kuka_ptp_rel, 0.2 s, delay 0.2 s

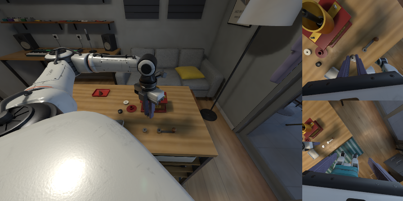R joints 153 10 -116 75 -28 99 -125, 370 -39 435, 0 0 -100, 0 -100 0, 128. L joints 93 76 -92 126 92 -91 57, 351 318 108, 0 0 -100, 12 -99 0, 22. Torso joints 392. Base. Head 47 42. Camera 127 61 508, 51 54 -67, 73 -68 0

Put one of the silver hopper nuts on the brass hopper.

R: PTP_REL {A1 -0.03, A2 0.15, A3 -0.05, A4 0.45, A5 -0.05, A6 -0.33, A7 0.09}
L: PTP_REL {A1 1.22, A2 0.27, A3 1.35, A4 -5.73, A5 0.59, A6 -2.68, A7 16.95}
L: GRIP(0.0)
SET_torso({t1 1.8})
